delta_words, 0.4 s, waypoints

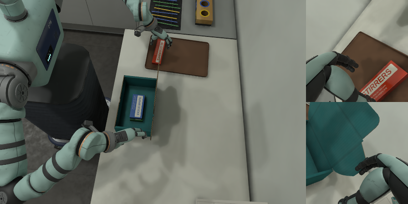R -51 759 207, 20 98 7, 92 -21 33, 65, tips 13 0 105, 18 78 105, 3 78 105. L 62 868 714, 0 100 0, -98 0 21, 71, tips 12 2 104, 18 -81 105, 3 -81 105. Base. Camera 941, 3 91 42, 100 -3 0

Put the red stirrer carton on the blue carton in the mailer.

R near 1 open 1t500500500i500500500 L left 2 down 22 away 2 ccw 1 open 1t500501500i500500500m500500500 B500501500
